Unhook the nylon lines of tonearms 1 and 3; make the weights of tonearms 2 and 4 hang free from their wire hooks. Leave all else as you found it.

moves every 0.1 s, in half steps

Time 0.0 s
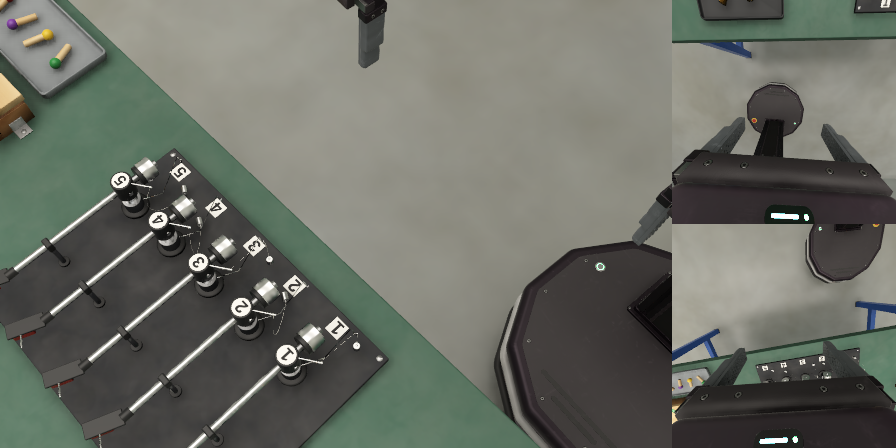C564 R495641378500600500562500421110e549548424 L577649308500600500438500579110e618532263

R504498501500500500460 L504498499
R506504493497484503460
R507514481493460511460
R509520471490442514500 L502500500
R510522468490436516500
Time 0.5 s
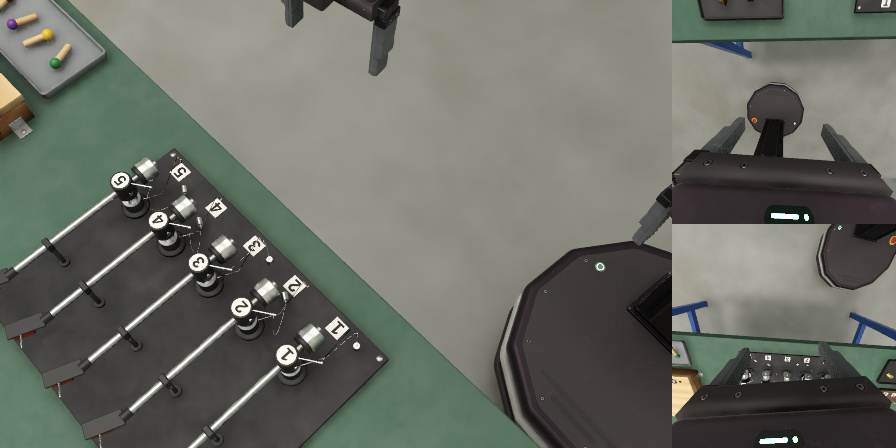C564 R496645373494600494584502445091e551550427 L577649308500600500438500579110e618532263

R508524467489434518460
R509524465491434520460e508506510
R509522465492434523460
R509522463494434523469
R509522463496434526500
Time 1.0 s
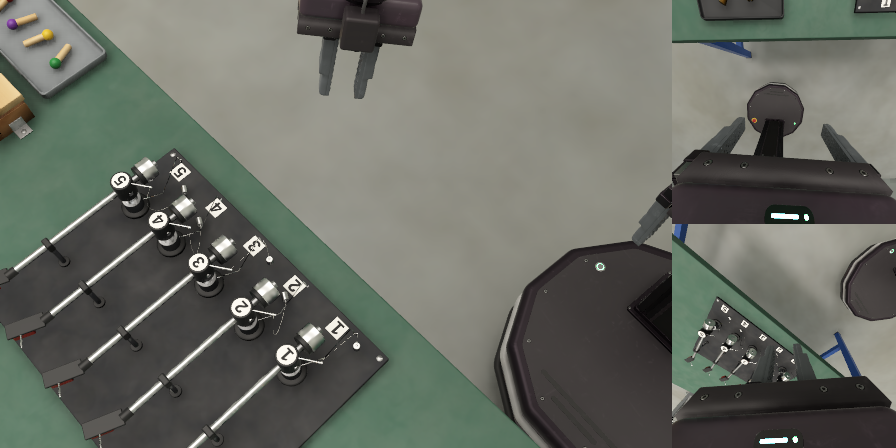C564 R498652363483596479598519505024e553552430 L577649308500600500438500579110e618532263

R507522463496436526500
R508520461497438528500
R510522461497438530500e493506496
R510522459498438532500
R510522459499438535500
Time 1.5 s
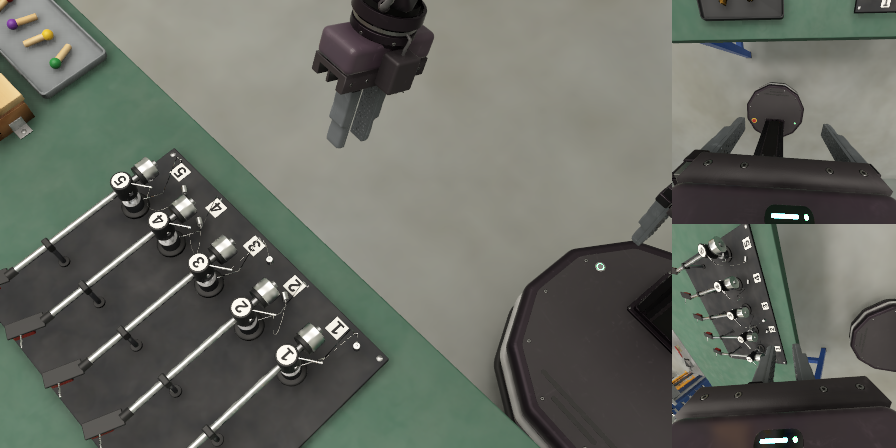C564 R499659352473589464570544557024e552553430 L577649308500600500438500579110e618532263

R511520457501440537500
R513520458501442537500
R513520458502442540500
R513520458503444544500
R515522456505446547500
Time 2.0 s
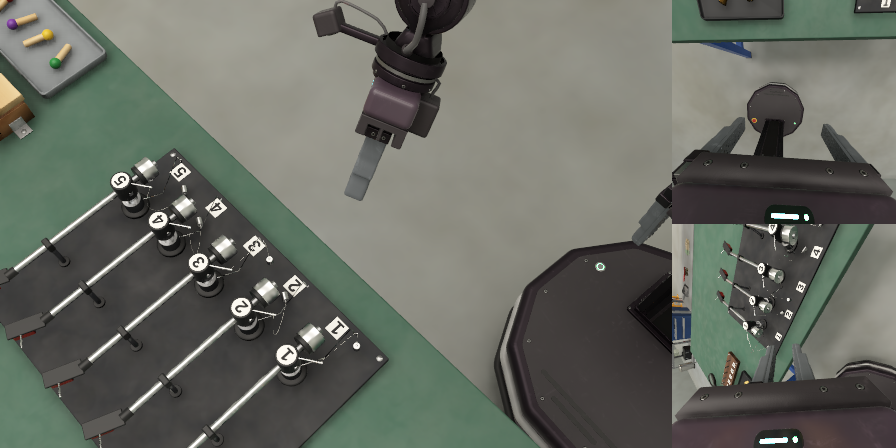C564 R502665341465579449510557582024e548561430 L577649308500600500438500579110e618532263

R517522457505448547500
R517520457506450549500
R517520457508452551500
R518520455509454554500
R517520457511456554500
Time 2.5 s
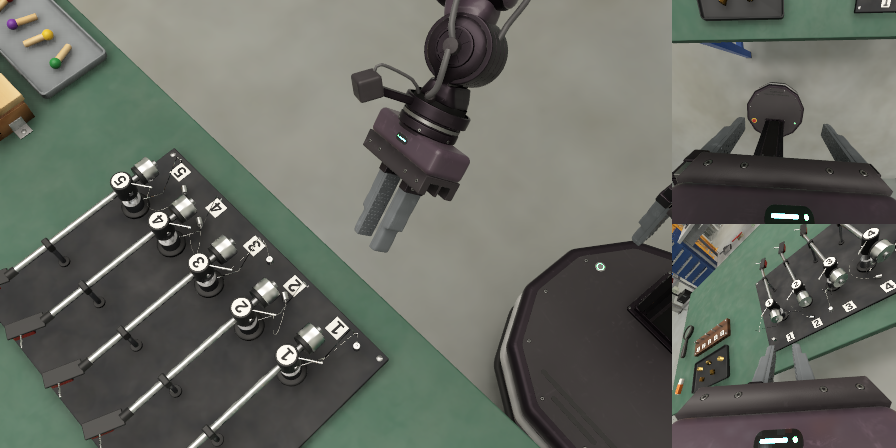C564 R505671328457565437449540576024e546580433 L577649308500600500438500579110e618532263

R517524457511458556500
R518528453512460559500
R508540451512466550500
R497552446509474539500
R490554450504484526500
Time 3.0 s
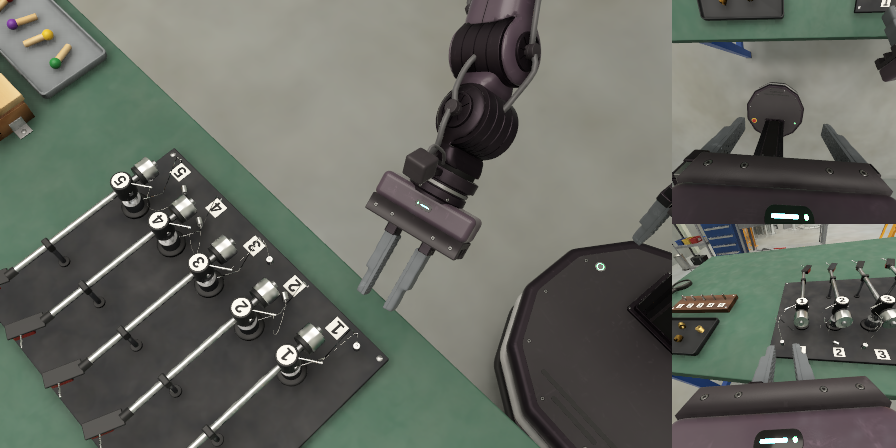C564 R506683315452551429418503557024e555613433 L577649309500600500438500579110e618532263

R487546460
R489530477
R498510491
R502500500502500500500
hold
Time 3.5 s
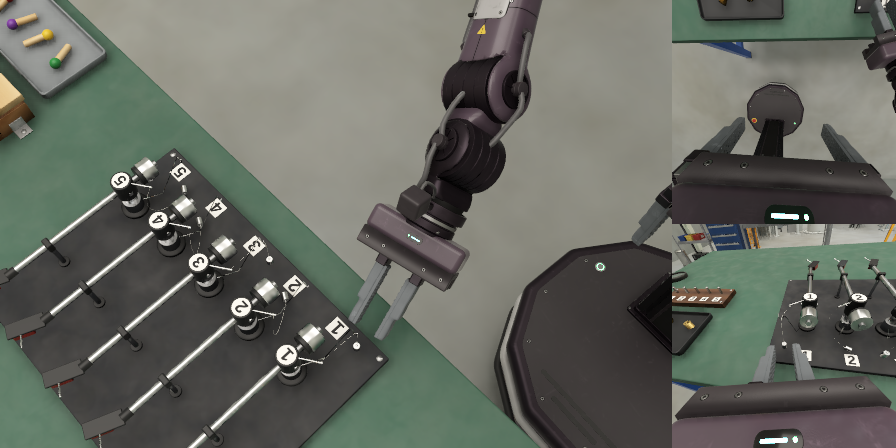C564 R504689310452550428417500556024e557623428 L577649308500600500438500579110e617532263

R502498500500500500496
R498502491
R490510481
R485512478
R487508478500500500497
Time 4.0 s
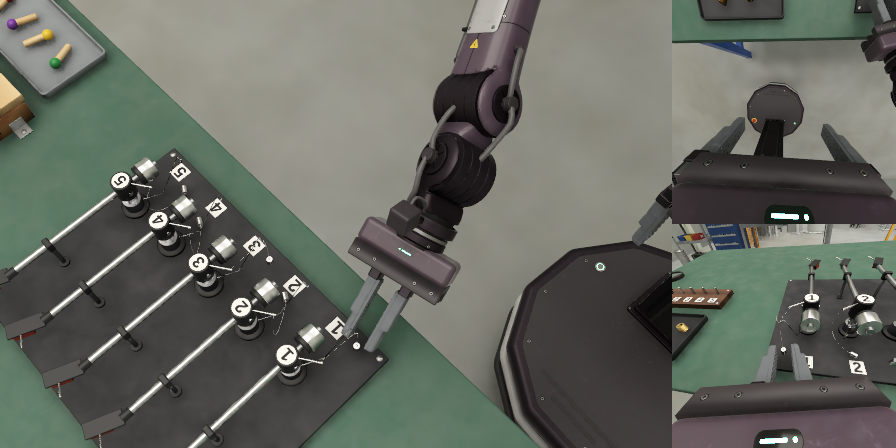C564 R501691307452550428417500556017e557627425 L577649308500600500438500579110e617532263

R493502486
R500498494
hold
R502498500500500502496
hold
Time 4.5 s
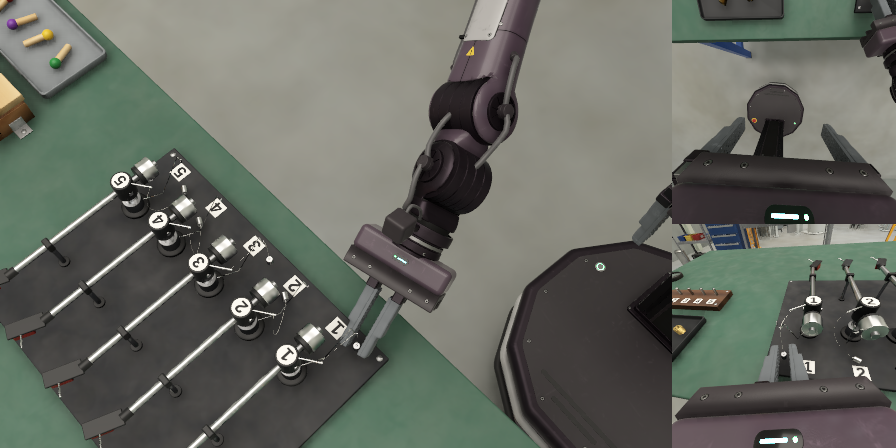C564 R500691305452550428417500556013e557628423 L577649308500600500438500579110e617532263

R502500500500500500496
hold
R502496499500500500497
hold
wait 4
R504498501
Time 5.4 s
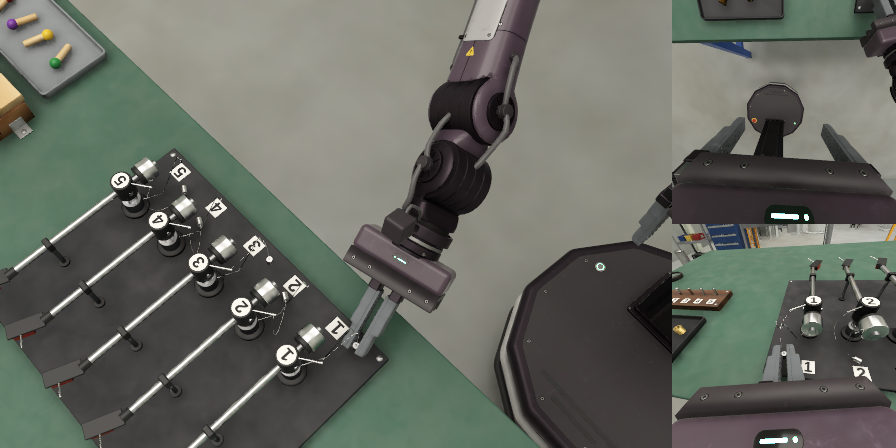C564 R500691305452550428417500556007e557628423 L577649308500600500438500579110e617532263

R506496501
hold
hold
R504496501
R518482511
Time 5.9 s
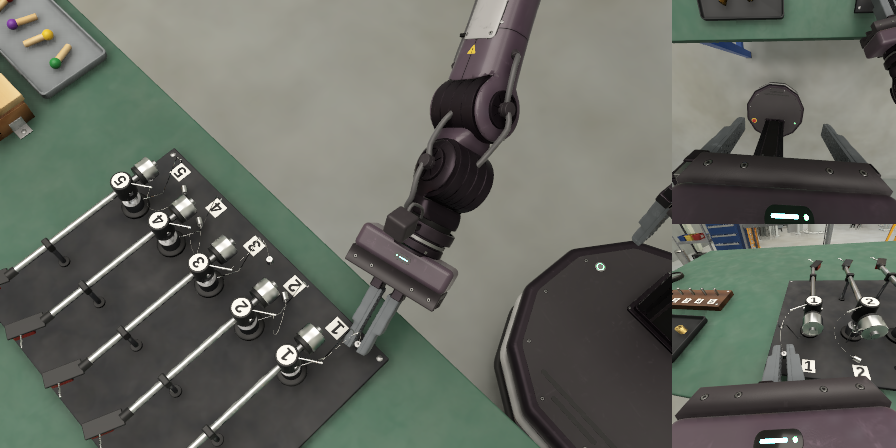C564 R501690306452550428417500556007e557628423 L577649308500600500438500579110e617532263

R530462520
R530442520
R522426512
R508420502
R500426492
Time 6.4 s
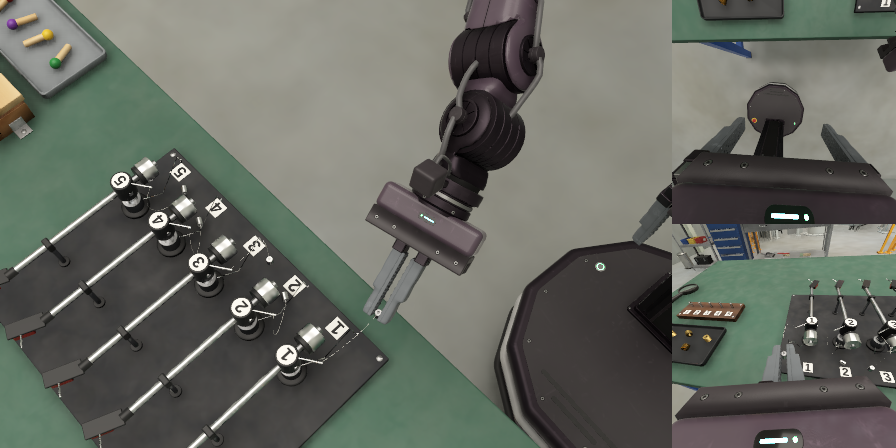C564 R506673309452550428417500556007e554615431 L577649309500600500438500579110e617532263

R494436482
R496450474
R509474465
R524500461
R533524473
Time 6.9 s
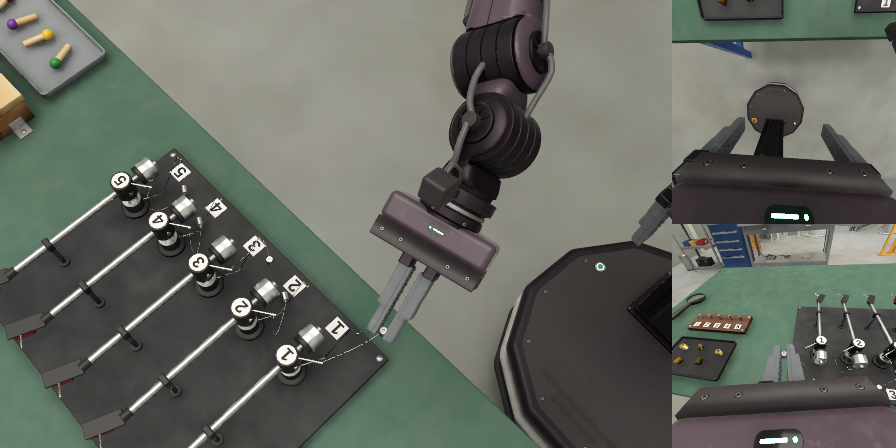C564 R508666301452550428417500556007e552618427 L577649308500600500438500579110e617532263

R537542493e523538491
R531554508
R522560518
R505564522
R490564522
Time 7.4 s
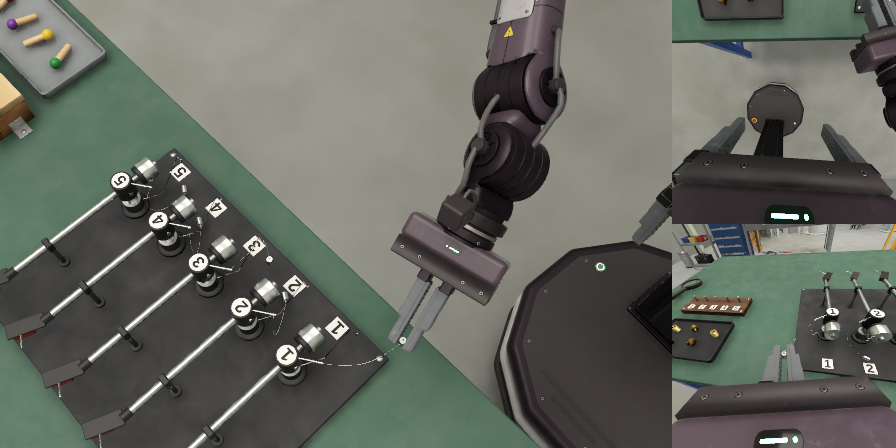C564 R512682304452550428417500556007e558625427 L577649309500600500438500579110e617532263

R475558518
R463550515
R459536506
R459524498
R470516495
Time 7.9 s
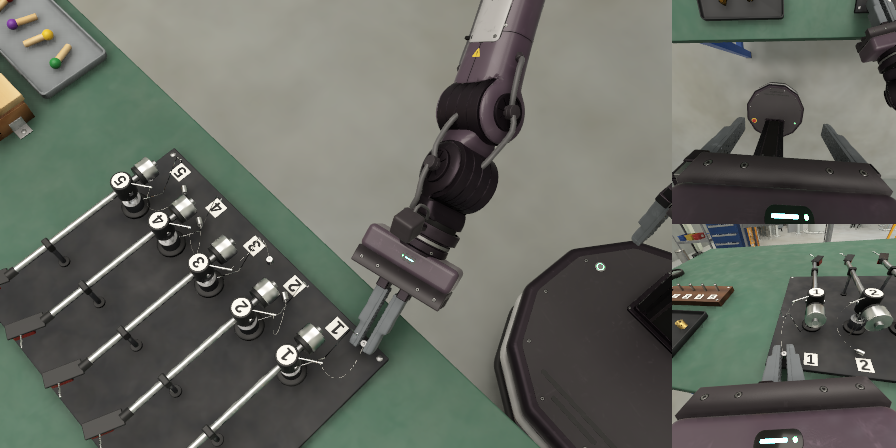C564 R502693306452550428417500556007e558629423 L577649308500600500438500579110e617532263

R485514494500500500515
R495508497
hold
hold
hold
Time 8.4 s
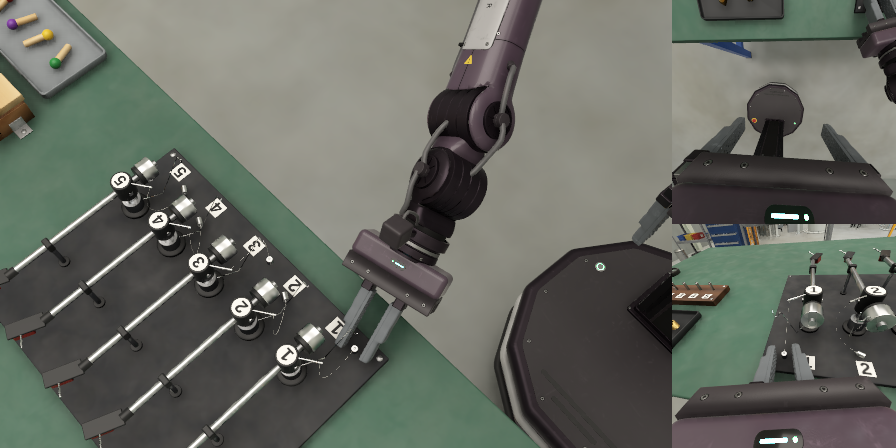C564 R500695305452550428417501556022e558630422 L577649308500600500438500579110e617532263

hold
hold
hold
R517482523
R526470546500500500503
R498474557
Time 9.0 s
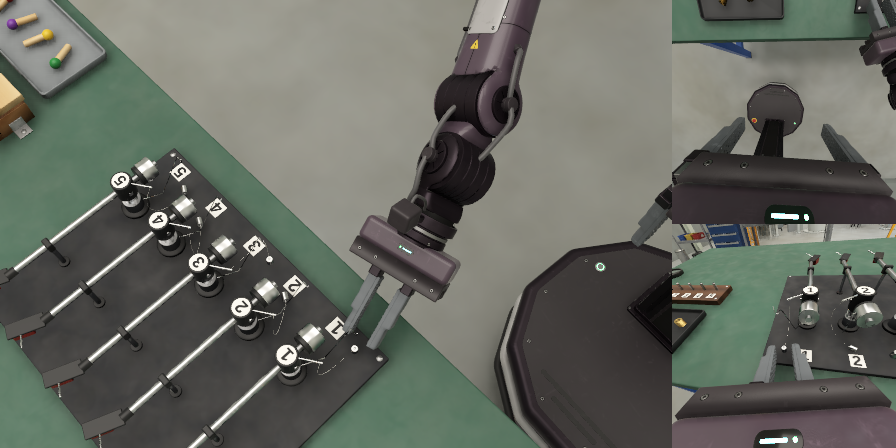C564 R503692310452550428417501556022e558625427 L577649308500600500438500579110e617532263

R462484561
R440490565
R435490570500500500503
R435490570
R438490567
